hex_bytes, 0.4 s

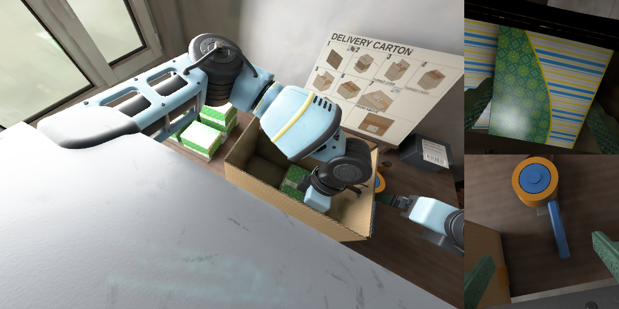R 404 372 83, 26 87 43, 86 0 -52, 110. L 202 463 116, -11 98 -17, -52 -20 -83, 100. Base. Head 31 57. Camera 575, 0 84 54, 100 0 0

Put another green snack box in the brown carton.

8008008008008008000008037F08527FB8067FE23D800800800800800
